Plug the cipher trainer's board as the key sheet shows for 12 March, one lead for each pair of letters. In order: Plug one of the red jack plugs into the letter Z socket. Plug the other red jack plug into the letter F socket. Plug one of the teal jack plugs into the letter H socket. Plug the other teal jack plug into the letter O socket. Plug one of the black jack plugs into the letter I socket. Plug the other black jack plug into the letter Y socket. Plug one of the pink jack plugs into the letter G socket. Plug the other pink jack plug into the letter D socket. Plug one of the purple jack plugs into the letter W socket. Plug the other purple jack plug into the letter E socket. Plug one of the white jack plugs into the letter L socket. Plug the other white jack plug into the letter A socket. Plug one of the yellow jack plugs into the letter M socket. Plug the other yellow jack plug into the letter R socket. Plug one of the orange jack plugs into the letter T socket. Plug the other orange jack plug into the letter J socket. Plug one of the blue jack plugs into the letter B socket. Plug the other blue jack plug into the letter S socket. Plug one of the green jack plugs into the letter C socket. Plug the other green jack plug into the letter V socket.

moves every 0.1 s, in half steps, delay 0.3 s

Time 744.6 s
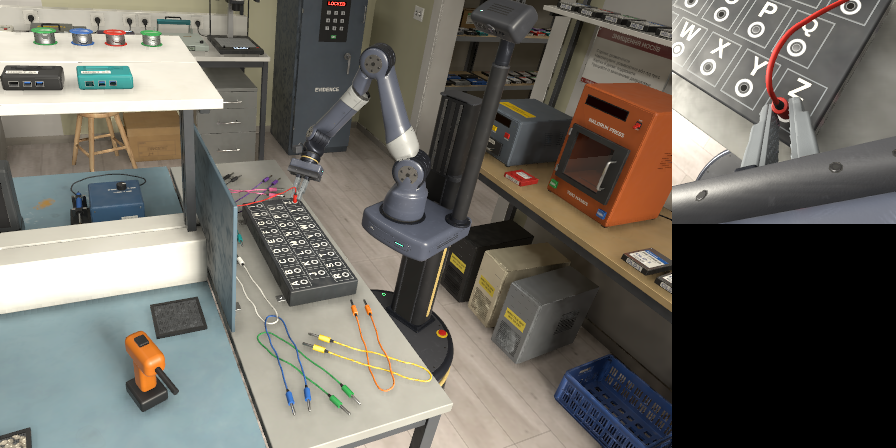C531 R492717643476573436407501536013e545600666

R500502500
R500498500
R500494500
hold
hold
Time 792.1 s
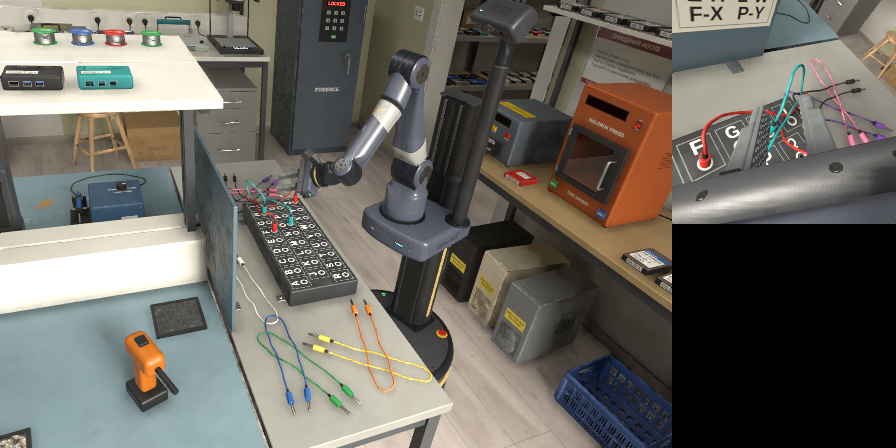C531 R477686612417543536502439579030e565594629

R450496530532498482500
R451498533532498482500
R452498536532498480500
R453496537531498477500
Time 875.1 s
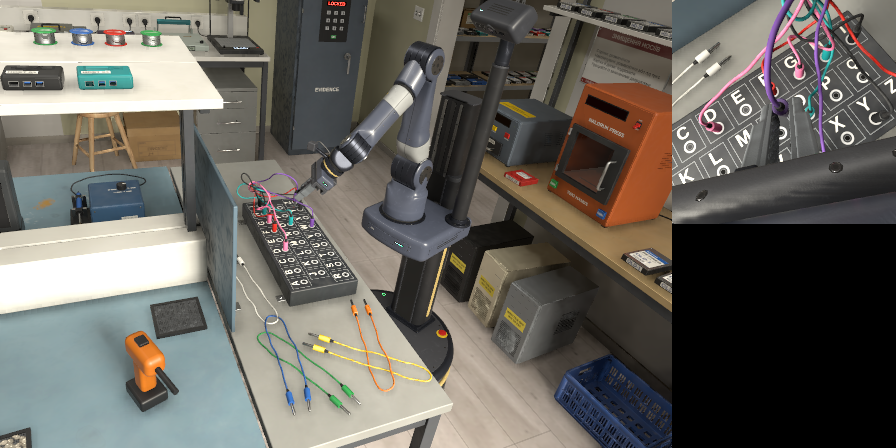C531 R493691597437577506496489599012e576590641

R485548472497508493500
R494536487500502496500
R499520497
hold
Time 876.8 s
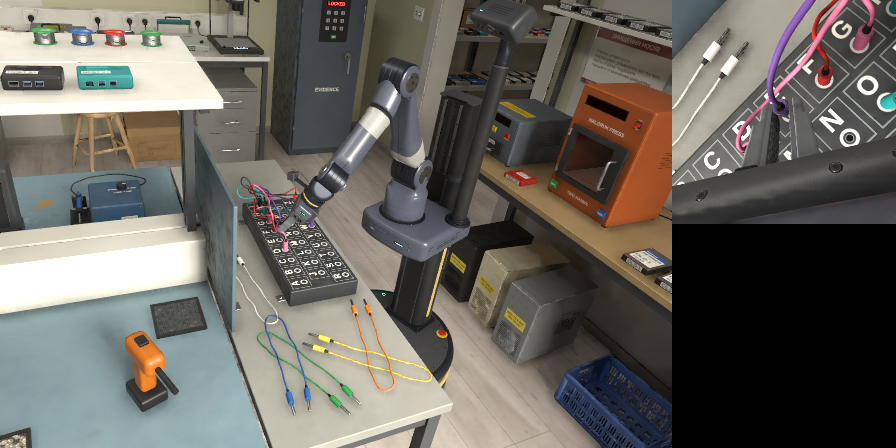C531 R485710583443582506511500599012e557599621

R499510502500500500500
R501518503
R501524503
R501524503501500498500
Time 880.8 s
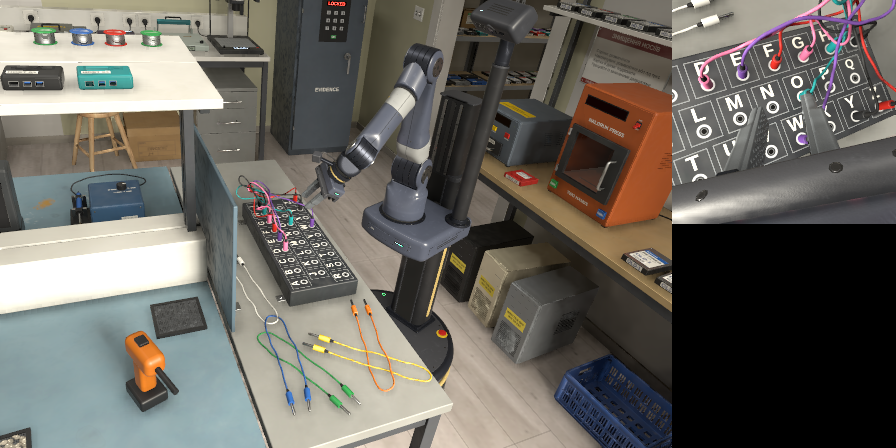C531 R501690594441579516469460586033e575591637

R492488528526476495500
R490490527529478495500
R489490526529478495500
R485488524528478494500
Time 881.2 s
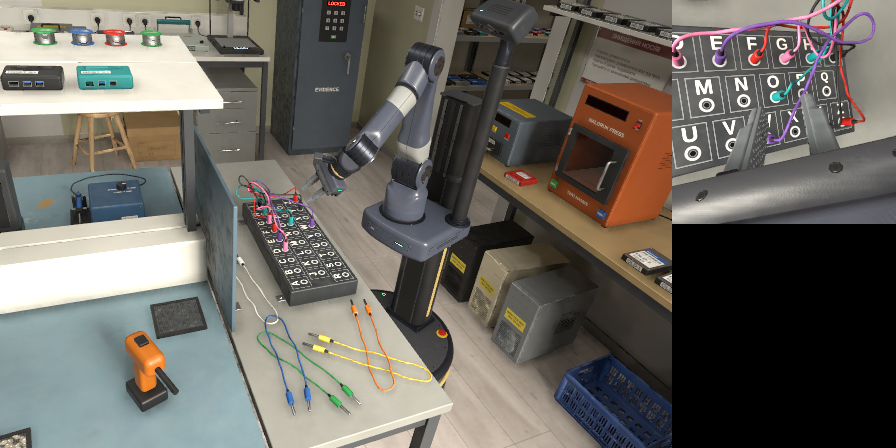C531 R500688600441578521453445569033e577590640

R484488523528478494500
R481488523530478493500
R478488524531480491500
R475488522530480490500
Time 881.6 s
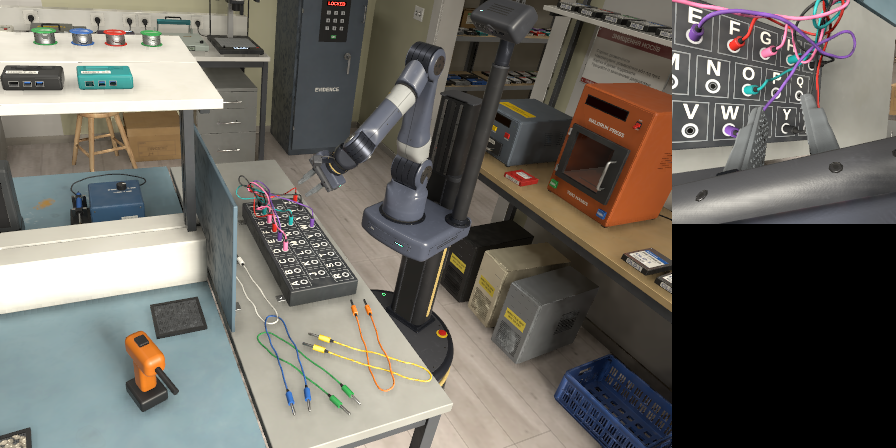C531 R498685606440575527440435547033e577590641

R473488521527480491500
R471488520527482491500
R468486518530482490500
R463486517531480488500
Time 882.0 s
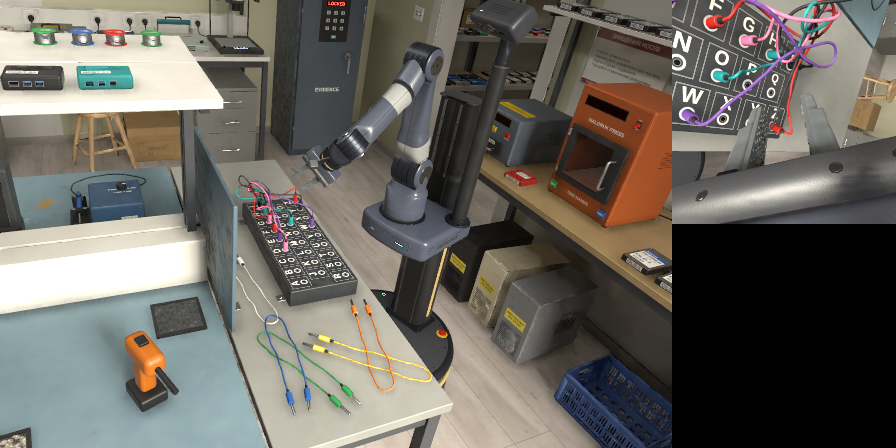C531 R494683610441573533431432525033e575590640

R461488518529482487500
R459488517529482487500
R454486514530482486500
R452486513530482486500
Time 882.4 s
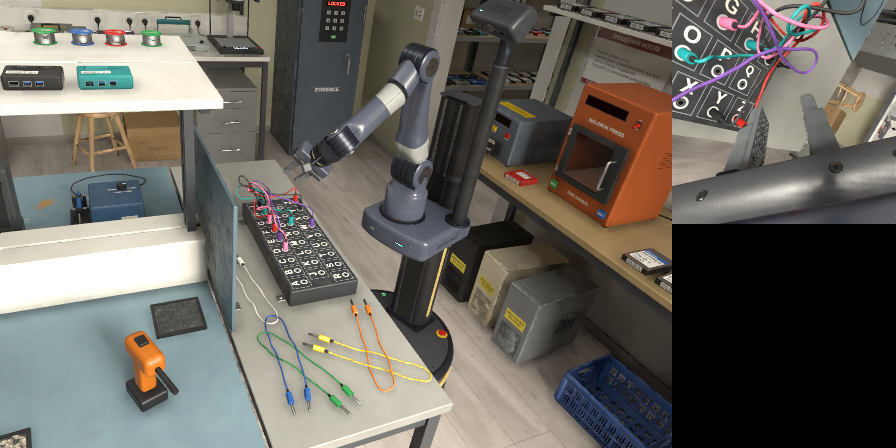C531 R486680615442570541422437496033e572591638

R449488513527482486500
R448488512528484485500
R445486513528484485500
R442486511528482485500
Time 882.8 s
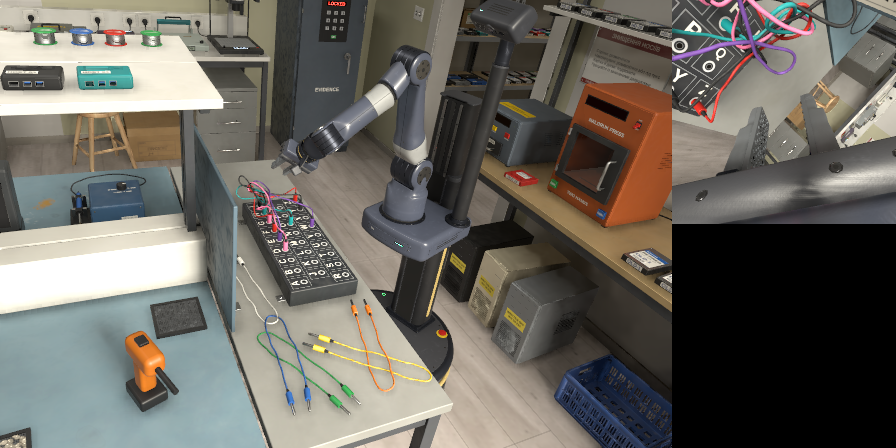C531 R477678618443567548418450473033e566593635

R442486511528482485500
R440486510529484483500
R440486510527484484500
R443488509524484484500
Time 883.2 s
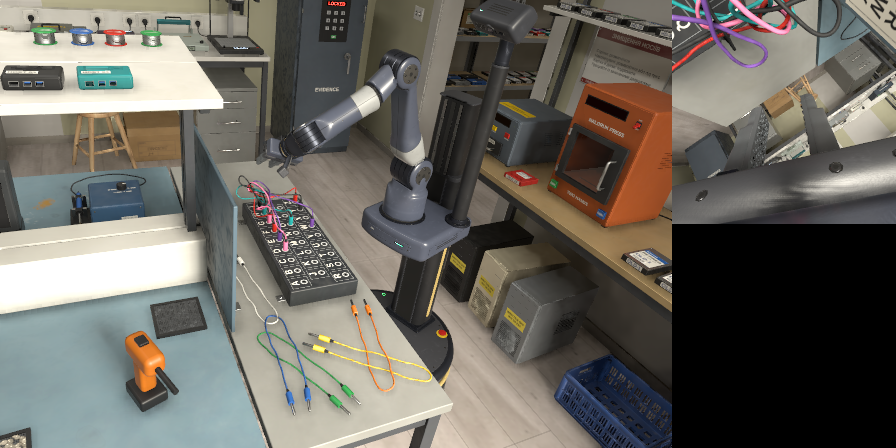C531 R465675620445563554417468454033e557596631

R450488509520488487500
R464492506515492491500
R474494505511492493500
hold
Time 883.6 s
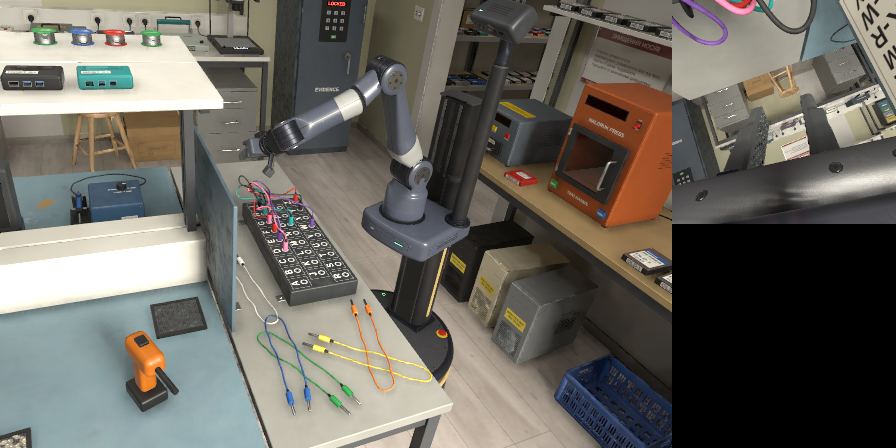C531 R451672623447560560421490440033e548601627

R497498501
R502498501500500500500
hold
hold
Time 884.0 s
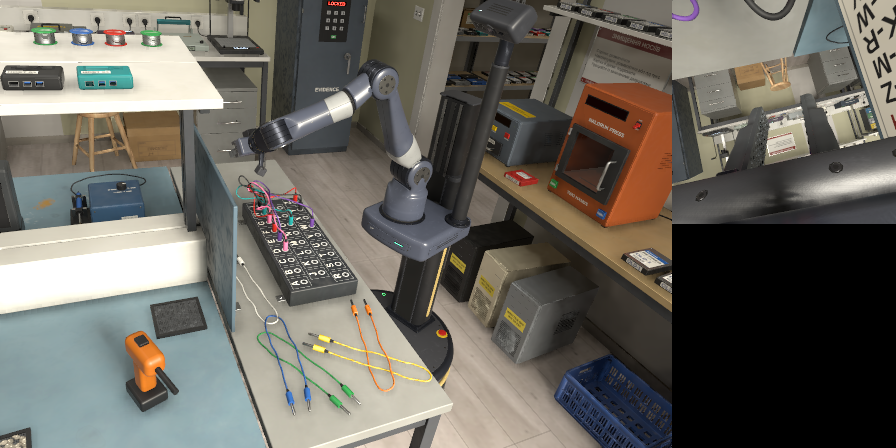C531 R445671624447558562424500435033e544603626

hold
B501504498
B503512495
B505521491
B506530487
B508537483
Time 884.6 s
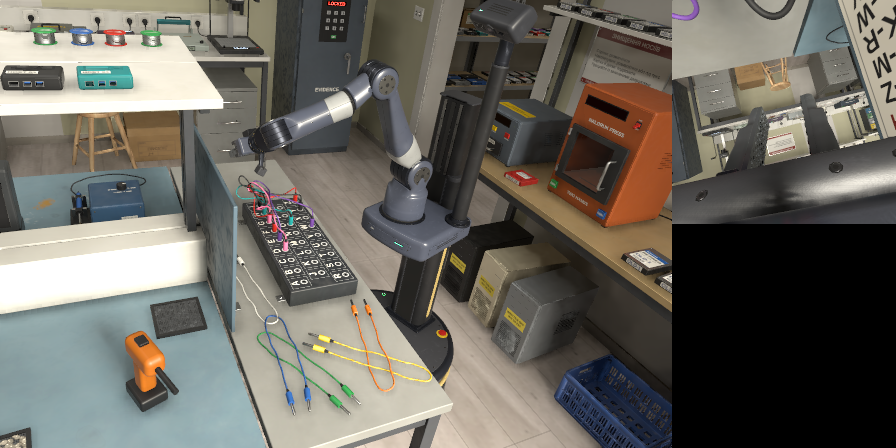C531 R445671624447558562424500436033e544603626

B510544480
B512550477
B514556474
B515561472
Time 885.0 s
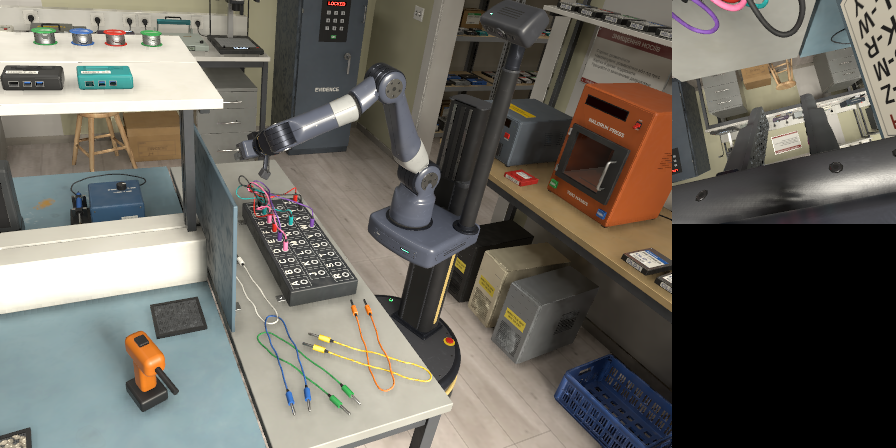C531 R450671620449558564422500438033e549603617

B515564471
B516566470
B517568469
B516567470
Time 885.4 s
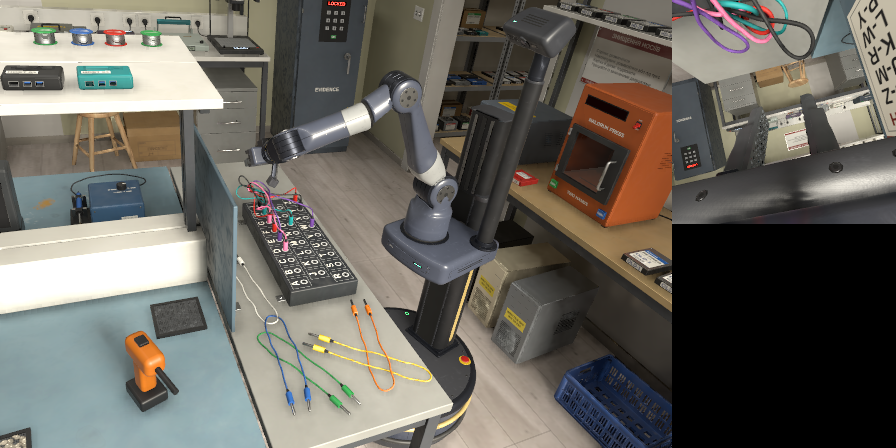C531 R461671609455558568417500445033e559603600

B516568469
B516565470
B515562472
B514558474
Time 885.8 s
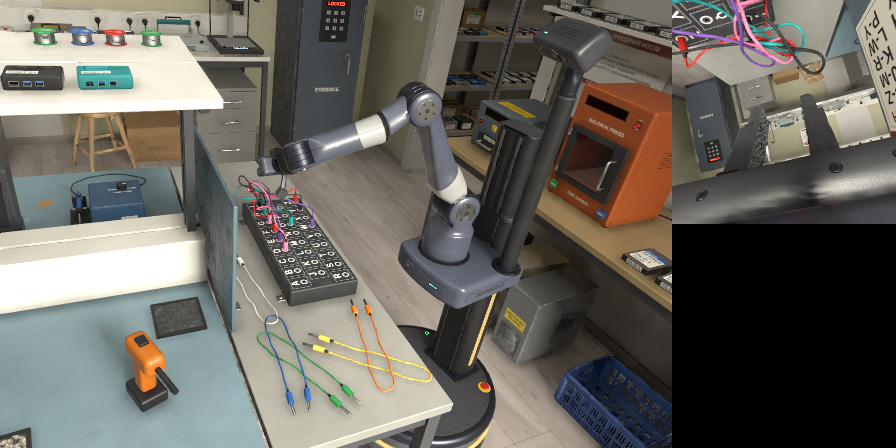C531 R472671596461558572412500453033e569603578

B513553476
B511547478
B509541481
B508533485
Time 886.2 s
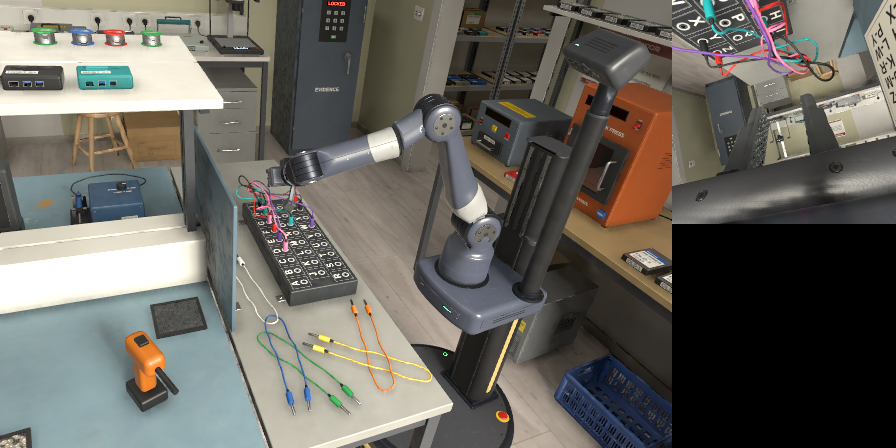C531 R481671583468558575408500460033e576603557

B506525489
B504516493
B502508496
hold
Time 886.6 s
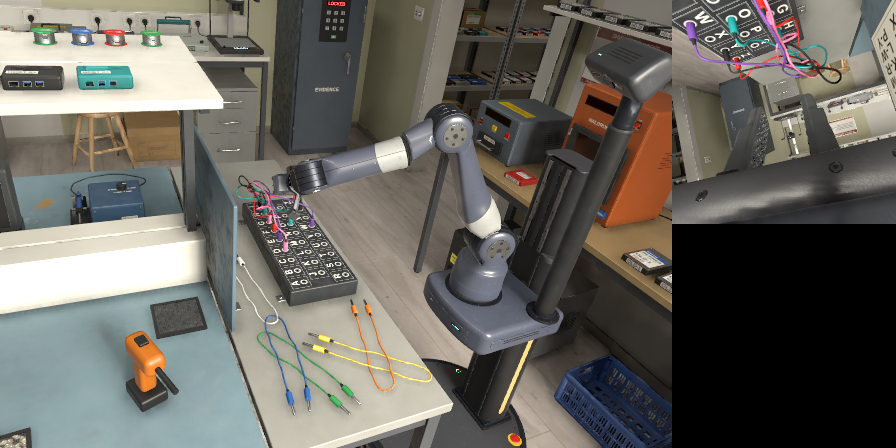C531 R486671574472558577406500465033e580603542

hold
hold
hold
R489510495496498500497
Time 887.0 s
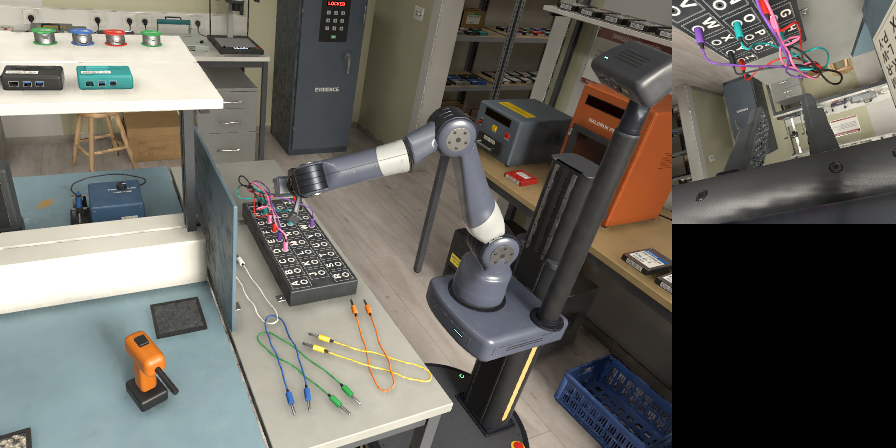C531 R488671571473558577406500467033e580603538

R473524490489494498500
R457540485484492495500
R444552480482490496500
R434564473477486495500
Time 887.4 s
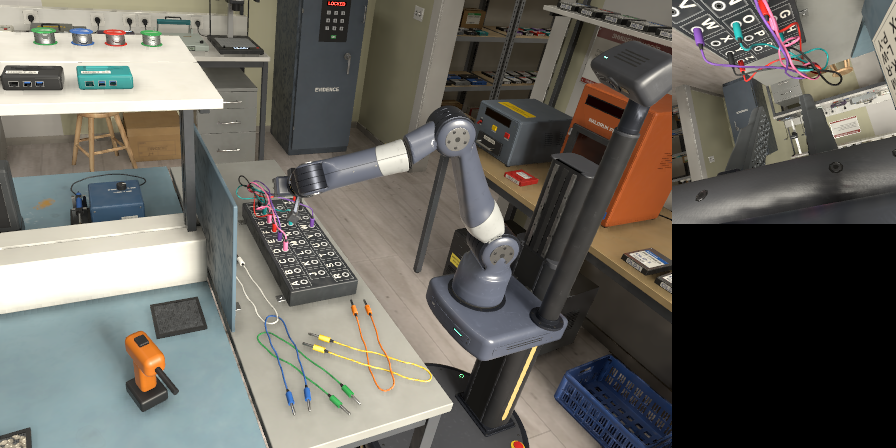C531 R487672571473559576406500467030e580604539

R434570470474484496500
R439578474474484496500
R448586477480486495500
R463594484485488493500
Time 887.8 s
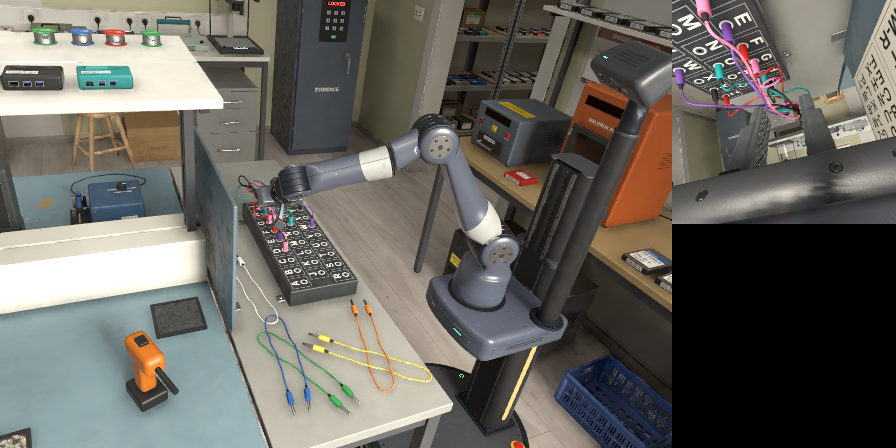C531 R475683567470569565408498460030e571610539

R475596487489492491500
R486588492492496490500
R493576496496498491500
R500558500500498493500
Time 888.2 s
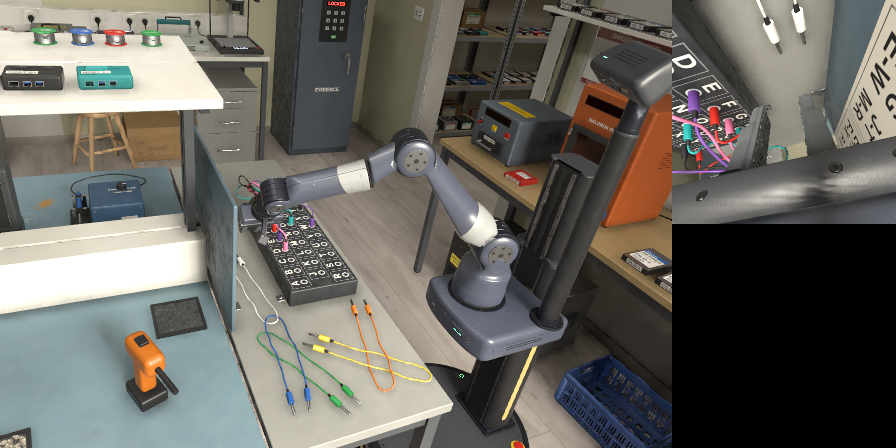C531 R463702562467580551413495451030e560621540

R502540501
R502520501499500497500
hold
hold
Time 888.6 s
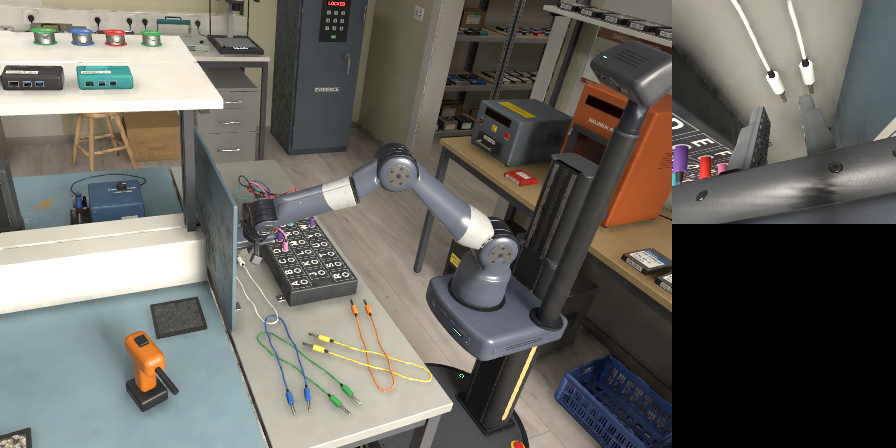C531 R461718561472583547413499450030e553630539

hold
hold
R500514512
R497528524499498502500
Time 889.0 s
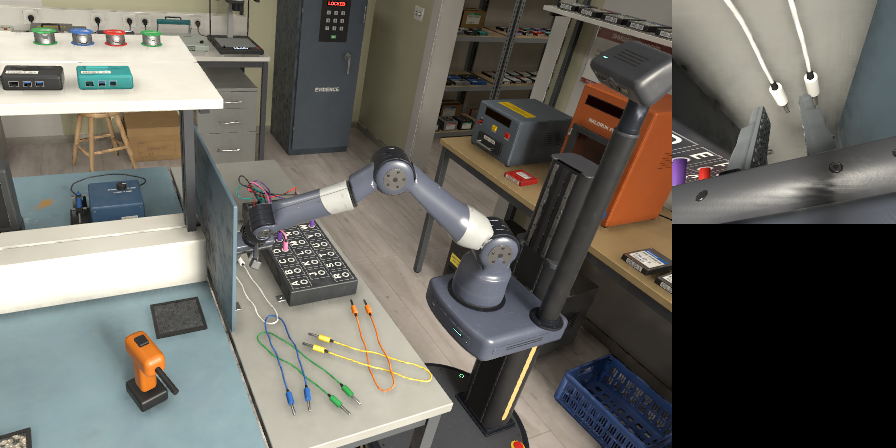C531 R461722561473584547414500450030e552632539

R495536527
R495532523502498501500
R495524516
R496516510500500500500
R500508504
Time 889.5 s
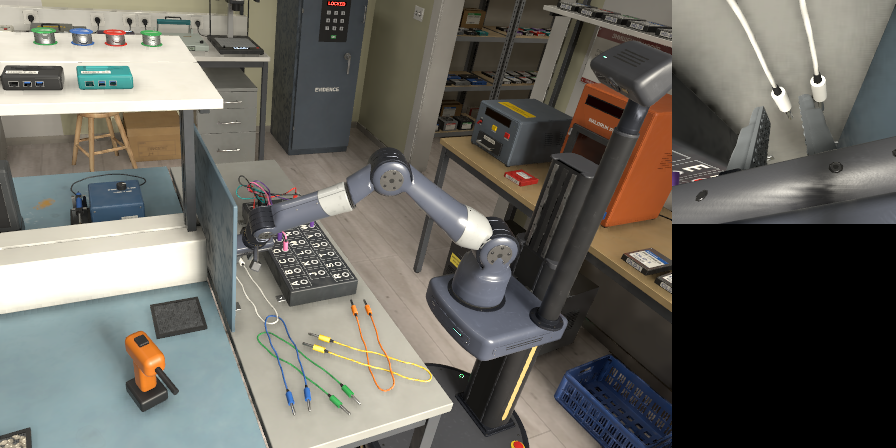C531 R460727565472584546414500449030e550634541

R499504502
R500500500500500500470
hold
hold
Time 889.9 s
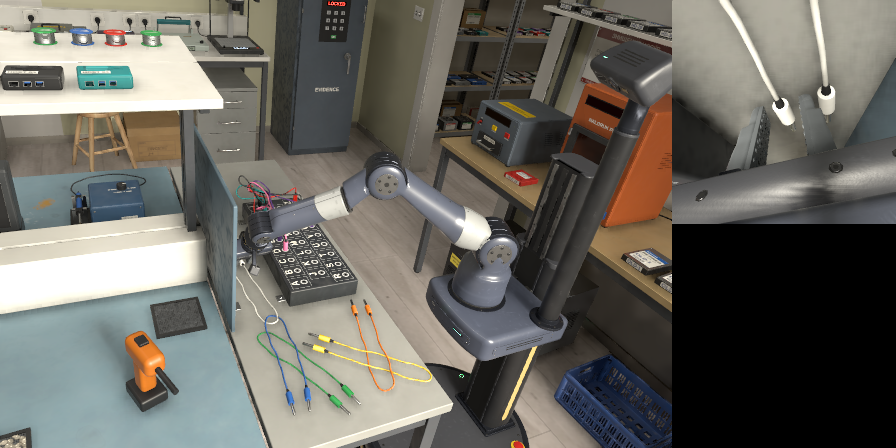C531 R459731567472584547414500449030e548637542

hold
R502500501
hold
R502498501
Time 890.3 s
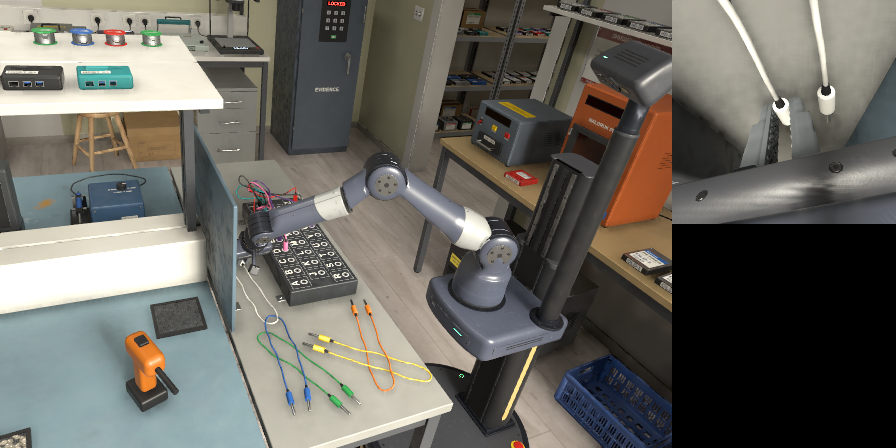C531 R459731567473584547414500449013e548638542

R502484501501500503500
R502464501500500504500
R504438500497500508500
R506420501496502510500
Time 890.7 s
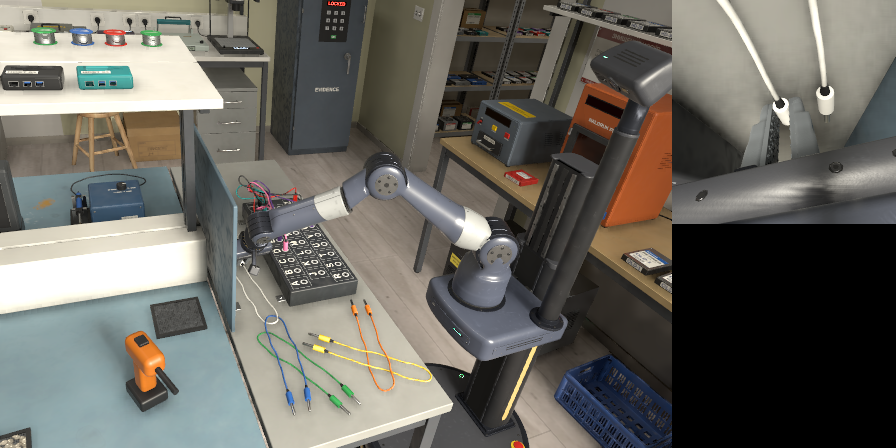C531 R459731567472584547414500449013e548638542

R506408501496502510500
R509402501494504510500
R513398501491506511500
R517398503488506511500
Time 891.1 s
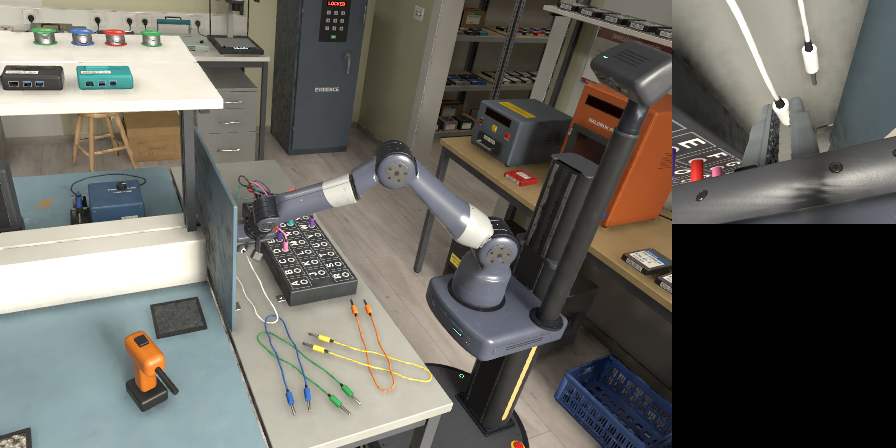C531 R460717567467583546414494449013e553630543

R525402506483508508500
R531404507477510507500
R536420506472510504500
R542436505467510500500
